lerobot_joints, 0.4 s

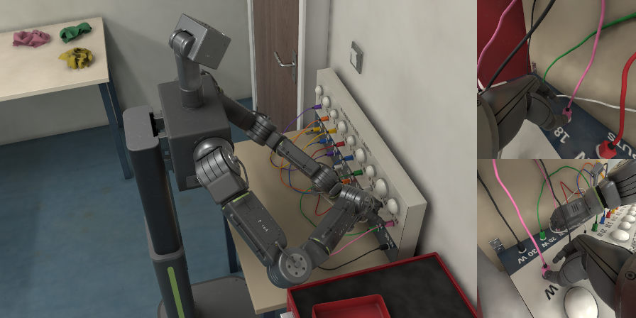R joints 29 50 -40 107 48 -56 -74, 556 -240 183, 72 -29 -63, 0 91 -42, 10, tips 16 24 104, 13 56 106, 6 37 55, -8 36 48, -18 35 44. L joints 43 1 -74 68 13 -51 -40, 551 -97 68, 72 29 -63, 1 91 42, 15, tips 12 -20 104, 13 -58 105, 6 -36 62, -9 -33 55, -18 -33 49. Torso joints 844. Base. Camera -57 -1212 1440, 14 73 -67, 97 -24 -6
{"right_j1.pos": 29.1, "right_j2.pos": 50.0, "right_j3.pos": -40.1, "right_j4.pos": 106.9, "right_j5.pos": 48.1, "right_j6.pos": -55.8, "right_j7.pos": -74.2, "right_grip.pos": 13, "right_thumb_x.pos": 15.7, "right_thumb_y.pos": 23.9, "right_thumb_z.pos": 104.4, "right_index_x.pos": 12.9, "right_index_y.pos": 56.3, "right_index_z.pos": 105.8, "right_middle_x.pos": 5.7, "right_middle_y.pos": 37.2, "right_middle_z.pos": 54.7, "right_ring_x.pos": -8.1, "right_ring_y.pos": 35.9, "right_ring_z.pos": 48.1, "right_little_x.pos": -18.4, "right_little_y.pos": 34.5, "right_little_z.pos": 44.1, "left_j1.pos": 43.0, "left_j2.pos": 0.7, "left_j3.pos": -74.4, "left_j4.pos": 67.8, "left_j5.pos": 13.4, "left_j6.pos": -51.4, "left_j7.pos": -40.4, "left_grip.pos": 18, "left_thumb_x.pos": 12.4, "left_thumb_y.pos": -20.1, "left_thumb_z.pos": 104.4, "left_index_x.pos": 12.8, "left_index_y.pos": -58.3, "left_index_z.pos": 105.1, "left_middle_x.pos": 5.6, "left_middle_y.pos": -36.2, "left_middle_z.pos": 62.4, "left_ring_x.pos": -8.7, "left_ring_y.pos": -33.4, "left_ring_z.pos": 55.3, "left_little_x.pos": -17.9, "left_little_y.pos": -33.1, "left_little_z.pos": 49.4, "t1.pos": 844.3, "forward.pos": 0.0, "left.pos": 0.0, "turn_left.pos": 0.0}

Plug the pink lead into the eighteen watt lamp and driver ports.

{"right_j1.pos": 28.0, "right_j2.pos": 52.1, "right_j3.pos": -39.3, "right_j4.pos": 113.3, "right_j5.pos": 46.9, "right_j6.pos": -58.6, "right_j7.pos": -69.9, "right_grip.pos": 18, "right_thumb_x.pos": 13.2, "right_thumb_y.pos": 21.0, "right_thumb_z.pos": 104.4, "right_index_x.pos": 12.5, "right_index_y.pos": 57.8, "right_index_z.pos": 105.8, "right_middle_x.pos": 5.2, "right_middle_y.pos": 37.5, "right_middle_z.pos": 59.4, "right_ring_x.pos": -8.0, "right_ring_y.pos": 33.8, "right_ring_z.pos": 53.2, "right_little_x.pos": -17.9, "right_little_y.pos": 33.1, "right_little_z.pos": 48.0, "left_j1.pos": 42.3, "left_j2.pos": 1.5, "left_j3.pos": -74.5, "left_j4.pos": 74.3, "left_j5.pos": 11.9, "left_j6.pos": -56.9, "left_j7.pos": -38.5, "left_grip.pos": 17, "left_thumb_x.pos": 12.8, "left_thumb_y.pos": -20.9, "left_thumb_z.pos": 104.5, "left_index_x.pos": 12.5, "left_index_y.pos": -58.2, "left_index_z.pos": 105.2, "left_middle_x.pos": 5.6, "left_middle_y.pos": -36.6, "left_middle_z.pos": 62.9, "left_ring_x.pos": -8.7, "left_ring_y.pos": -33.4, "left_ring_z.pos": 55.6, "left_little_x.pos": -17.4, "left_little_y.pos": -33.2, "left_little_z.pos": 49.3, "t1.pos": 844.3, "forward.pos": -0.3, "left.pos": 0.1, "turn_left.pos": 0.0}
